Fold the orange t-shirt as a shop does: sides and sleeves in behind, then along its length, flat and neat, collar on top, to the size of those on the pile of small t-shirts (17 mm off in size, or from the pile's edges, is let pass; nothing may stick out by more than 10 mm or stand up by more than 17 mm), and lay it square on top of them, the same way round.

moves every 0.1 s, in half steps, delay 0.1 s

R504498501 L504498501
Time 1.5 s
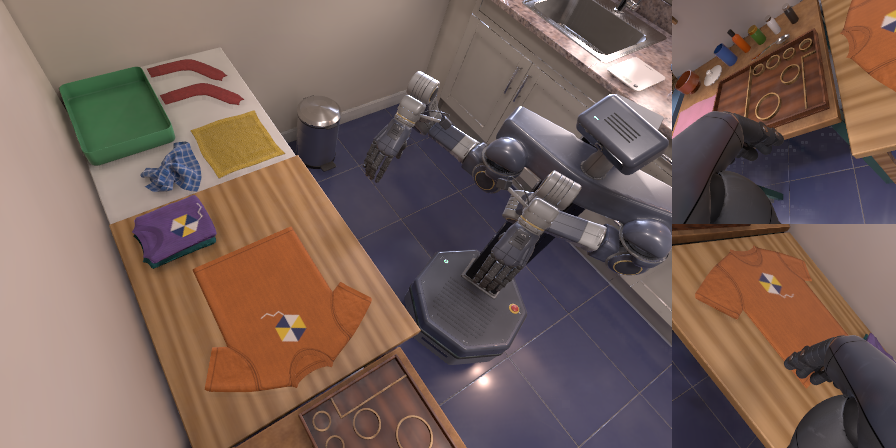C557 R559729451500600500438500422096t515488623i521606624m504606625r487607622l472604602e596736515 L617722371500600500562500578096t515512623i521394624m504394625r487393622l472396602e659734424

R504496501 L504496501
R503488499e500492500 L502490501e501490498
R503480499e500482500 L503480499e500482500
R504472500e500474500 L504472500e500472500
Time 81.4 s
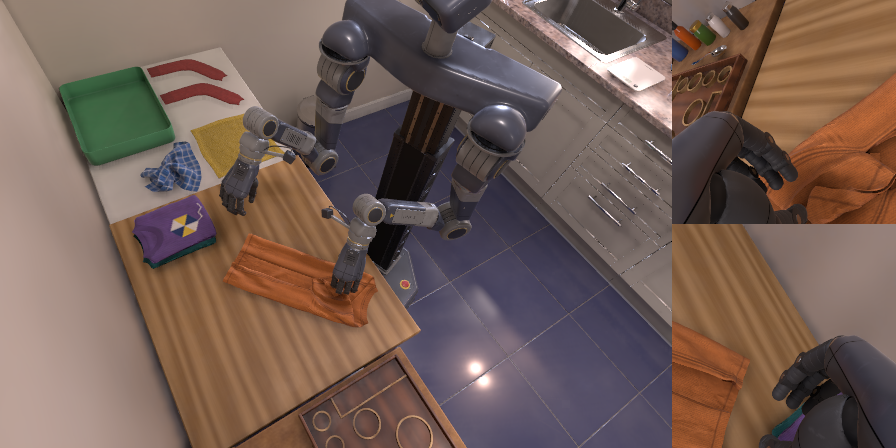C557 R460740417500600500453500412031t515524624i521569625m504570625r487570622l473572609e510746472 L528770376500600500533500594020t515471624i521436626m504435625r487435621l472433609e608747419

L493524489500498500500
L495522490500496500500
L497518492
hold
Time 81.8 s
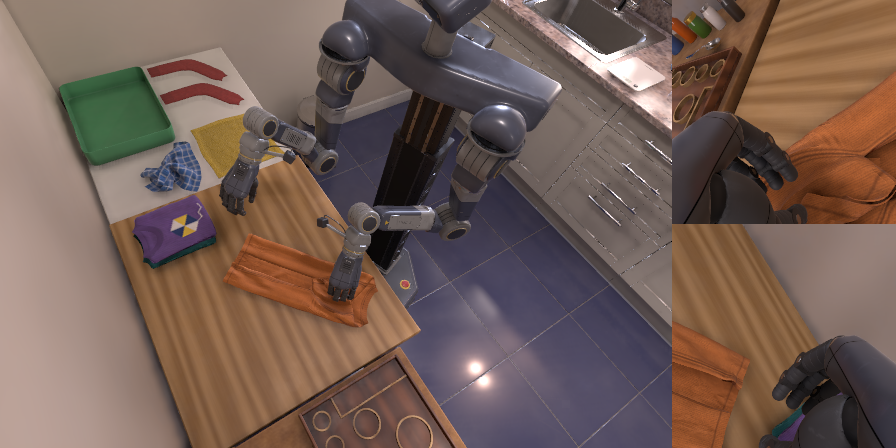C557 R460740417500600500453500412031t515524624i521569625m504570625r487570622l473572609e510746472 L526775374500600500531499595020t515471624i521436626m504435625r487435621l472433609e608747418

L500500500499500502500
hold
L502500501
hold
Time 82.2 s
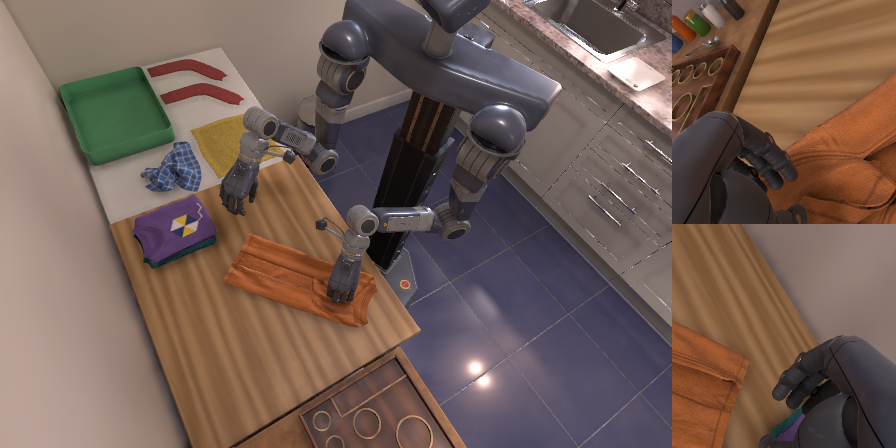C557 R460740417500600500453500412031t515524624i521569625m504570625r487570622l473572609e510746472 L526776373500600500531500595020t515471624i521436626m504435625r487435621l472433609e608747418

L500504500503500499500
L500508500507500498500
L501510498510500497500
L500512496510500495500
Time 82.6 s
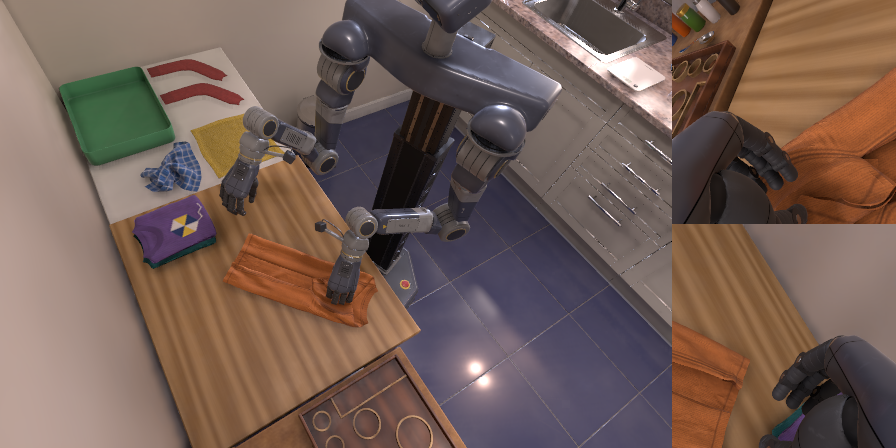C557 R460740417500600500453500412031t515524624i521569625m504570625r487570622l473572609e510746472 L526778373501600505531495595020t515471624i521436626m504435625r487435621l472433609e607747417

L499514497512500496500
L499516497512500496500
L499516497512500496500
L501514498511500498500
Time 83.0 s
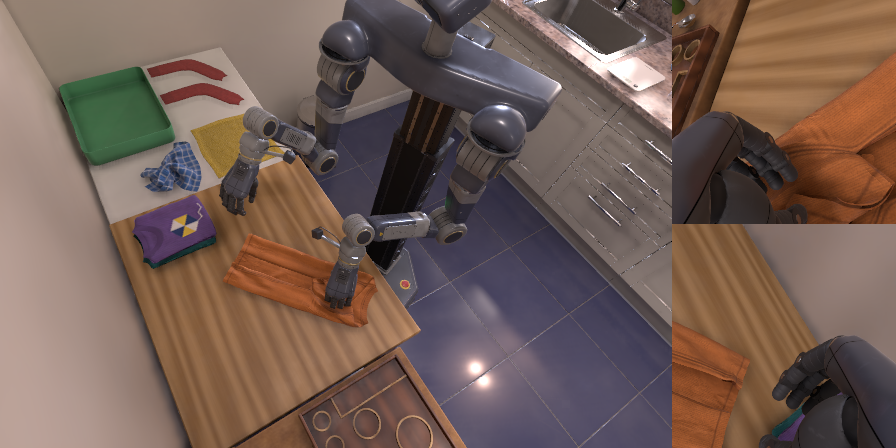C557 R460740417500600500453500412031t515524624i521569625m504570625r487570622l473572609e510746472 L525782373505599514530485594020t515471624i521436626m504435625r487435621l472433609e604747414

L501512498510500497500
L501510498508500497500
L500504500504500500500
hold
